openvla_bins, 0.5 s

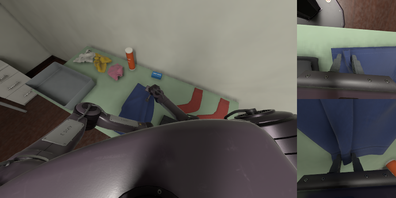R 19 -71 920, -10 -3 99, -90 -42 -10, 28. L -59 307 724, -22 35 91, -86 -51 -1, 28. Base. Head -15 62. Camera 806, 0 -47 -88

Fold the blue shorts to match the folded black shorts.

149 139 123 104 178 129 65 148 138 124 109 161 110 66 128 128 128 128 128
